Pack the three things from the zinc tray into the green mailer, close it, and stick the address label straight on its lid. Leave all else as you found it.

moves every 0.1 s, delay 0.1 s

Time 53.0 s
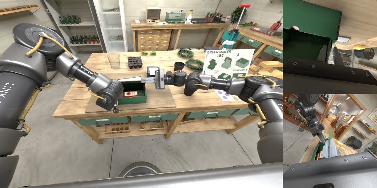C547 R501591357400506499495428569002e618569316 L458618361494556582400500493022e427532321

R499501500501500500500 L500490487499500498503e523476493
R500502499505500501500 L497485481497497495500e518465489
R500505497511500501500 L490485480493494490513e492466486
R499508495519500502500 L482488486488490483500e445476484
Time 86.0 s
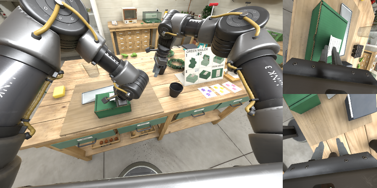C547 R523597381479598499492500600041e570524328 L461615342454578542478444580014e457513312

L504492495
L508486491e506487491
L511482488499501498500e503482488
L508487488499503494500
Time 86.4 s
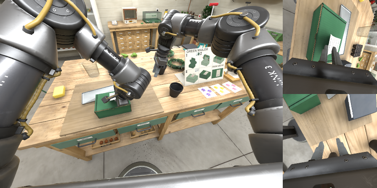C547 R523597381479598499492500600041e570524328 L463610339454578542478444580014e458510309

L501496489499505489500
L495504490499506485500
R497501500500500500496 L493508490499507483500
R490502497500499501500 L493510490499507483500
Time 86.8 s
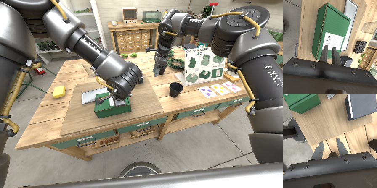C547 R523597381479598499492500600041e570523328 L464609335470585544475449582014e448504308

R480505493500498502489 L494510489499507482500
R463509488499497504500 L494509489498508482500
R448512484499497506492 L493509489498508482500
R439514482498496507500 L492509489499508482500
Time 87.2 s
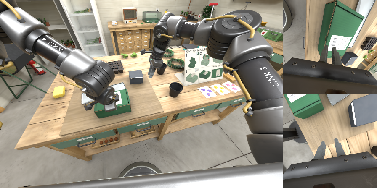C547 R512600378475597497489500599023e567525329 L461613331497590544473457586014e424507310

R437515481498495508493 L493509489499507482500
R437515481499495508500 L494508489499507482500
R439515480499496508494 L494508489499507482500e421541475
R439514481499496507500 L493507488499508482500
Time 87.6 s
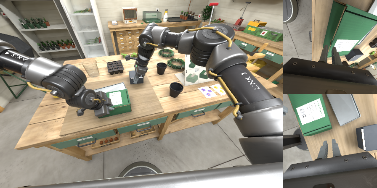C547 R487606370466594493482500598009e557533330 L459616326524588542472465589014e395519307

R439514481499495507492 L493507488499508482500
R440515481499495507500 L493507489499507483500
R447517483499496507500 L493509492499507485500
R465519489499498505500 L495513496499505488500
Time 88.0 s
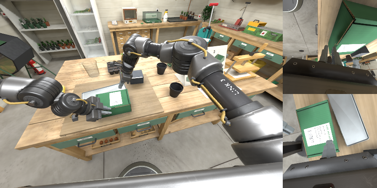C547 R462612362458590489476500597000e542541329 L456619322548579537473473592014e367538292

R484521495500499503500e490515499 L497517501500503492500
R497517499e499510500 L499515505
R501513500e502505501 L500511507500501499500
R501508500e501503500 L499506506
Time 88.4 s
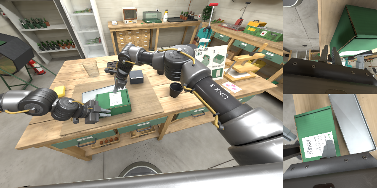C547 R455620360455588488474500597000e535547328 L454626322557575535475475594014e358550283

R501504500e501502500 L499502504
R500502500e500503500
hold
hold
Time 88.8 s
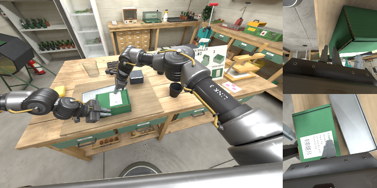C547 R455621360455588488474500597000e535548328 L454627324557574535475476594014e358551283

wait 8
R500503500
hold
R500504498
R501504495
R503504490
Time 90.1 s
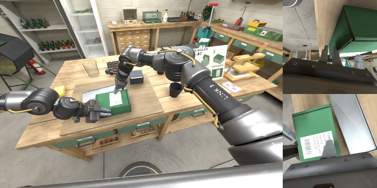C547 R455621360454588489475499597000e535548328 L454626324557575535475476594014e358551283

R504503485
R505503482 L500500500
R505503481
R504503482
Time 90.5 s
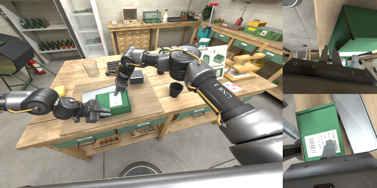C547 R457622355454588489475499597000e540548330 L454627324557575535475476594014e358551283

R503503483
R504503483
R504503483
R504503482
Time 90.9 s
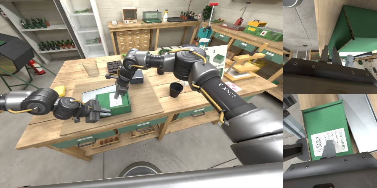C547 R458622349454588489475499597000e546549331 L454627324557575534475476594014e358551283

R504503483
R504503483
R504502483
R504502485
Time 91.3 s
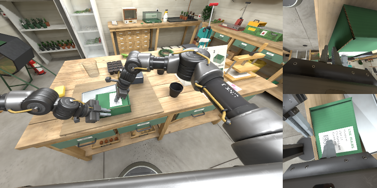C547 R460622342454588489475499597000e550550332 L454627324557575534475476594014e358551283

R504503487
R502503492
hold
R500502498
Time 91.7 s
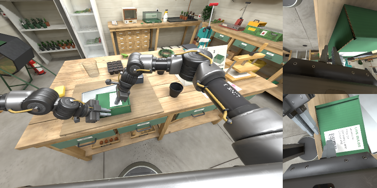C547 R461622338454588489475499597000e552551333 L454627324557575535475476594014e358551283

hold
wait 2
R500498500 L501496498
R500493500 L500491495500500500503
R500483500 L496482491
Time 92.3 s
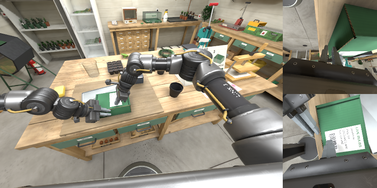C547 R461622338455588488474500597000e552551332 L454626323557575535475476594014e358551283

R502475500500500500510 L490474487500500500513
R509471501500500500508 L473468486
R519470501500500500519 L457464486500500500510e473484442
R534470502 L448462486e473489431
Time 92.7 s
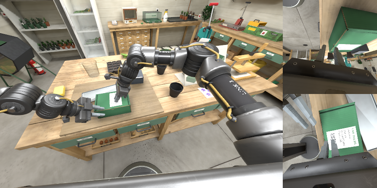C547 R464612338455588488474500597010e554546332 L446614319557575535475475594034e353546274

R547469503500500500522 L447462487499500500510
R555469504 L448463488
R556470505499500500513e551481493 L453466489499500500503
R554472505e548481490 L463474491
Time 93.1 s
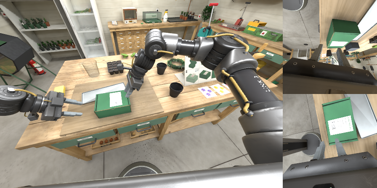C547 R482599339454588489475499597041e571538332 L425599314557574535475476594050e343545246

R548474504499500500504e543482488 L475483494
R536480503e531488490 L487492498
R524487502
R511495501500499499500
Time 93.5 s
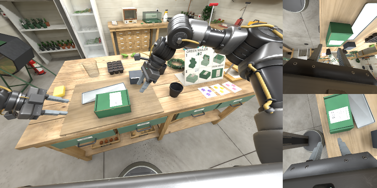C547 R500590341454588488475500597050e589532328 L416593311557574535475476594050e341548236

hold
R499500500
hold
hold
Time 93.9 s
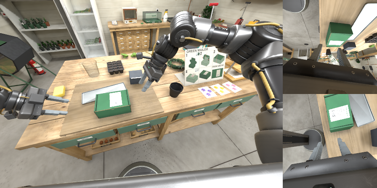C547 R502589341455588488474500597050e591531327 L416593311557574534475476594050e342548236

hold
R501500500
hold
hold
hold
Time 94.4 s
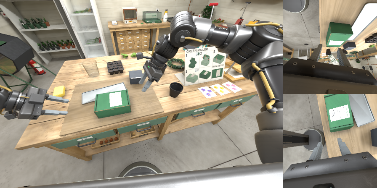C547 R502589341455588488474500597050e591531327 L416593311557575534475476594050e341548236

hold
hold
hold
hold
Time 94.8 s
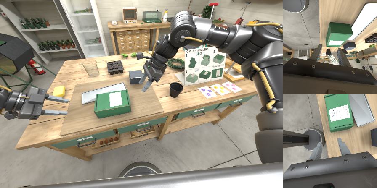C547 R502589341455588488474500597050e591531327 L416593311557575534475476594050e341548236

hold
hold
hold
hold
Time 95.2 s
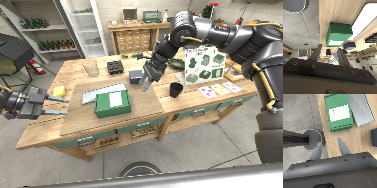C547 R502589341455588488474500597050e591531327 L416593311557575534475476594050e342548236

done
